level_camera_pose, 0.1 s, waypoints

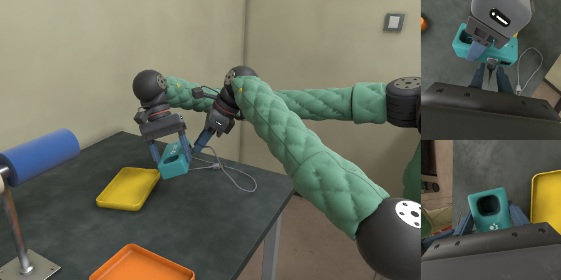R -95 432 808, 30 89 -34, -94 34 6, 70. L -32 405 850, -53 85 3, 6 0 100, 27. Camera 556, 0 41 91, 100 0 0
R476608452530589466406534506070 L492601463447585503506500600027

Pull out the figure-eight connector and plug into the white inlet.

R471608453530589466406534506060 L502589463447584503505500600027
